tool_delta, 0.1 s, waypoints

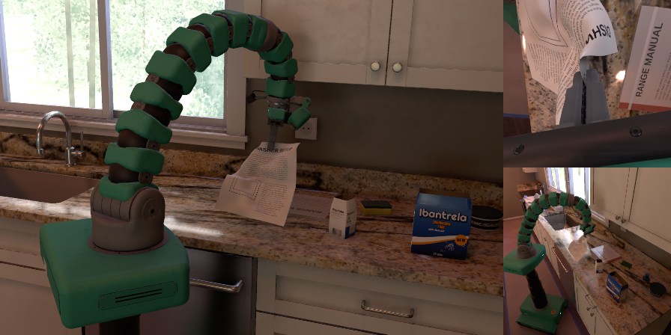R 68 361 1626, -13 99 0, 2 0 100, 2. Camera 619, 1 26 97, 100 -3 0

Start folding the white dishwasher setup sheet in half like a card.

R556506486506500472499
